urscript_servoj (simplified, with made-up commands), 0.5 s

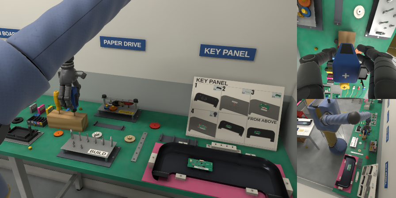R joints 120 17 -122 113 -59 18 -7, 674 -4 152, -1 0 -100, -99 -16 1, 59, tips 0 -42 177, 15 40 178, -15 40 178. Torso joints 642. Base. Camera -143 -681 680, 84 29 -45, 33 -94 2
servoj([2.1006, 0.2976, -2.1307, 1.9713, -1.0299, 0.3214, -0.1144])
rq_move(156)
set_thumb([0.000, -0.042, 0.177])
set_index([0.015, 0.040, 0.178])
set_middle([-0.015, 0.040, 0.178])
set_torso([0.642])
set_base([0.000, 0.000, 0.0000])

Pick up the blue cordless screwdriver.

servoj([2.0929, 0.2978, -2.1322, 1.9725, -1.0268, 0.3097, -0.1133])
rq_move(181)
set_thumb([0.000, -0.034, 0.177])
set_index([0.015, 0.032, 0.178])
set_middle([-0.015, 0.034, 0.178])
